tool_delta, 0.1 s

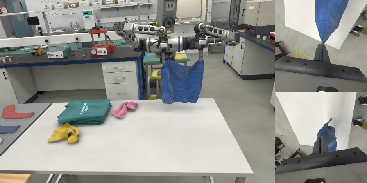R 146 410 1316, 0 94 -35, 1 35 94, 2. L 396 410 1312, -1 94 -34, 2 34 94, 2. Base. Camera 1571, -4 42 91, 100 8 0

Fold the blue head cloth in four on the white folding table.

R501500500500500500501 L501500500500500500498 B495500454
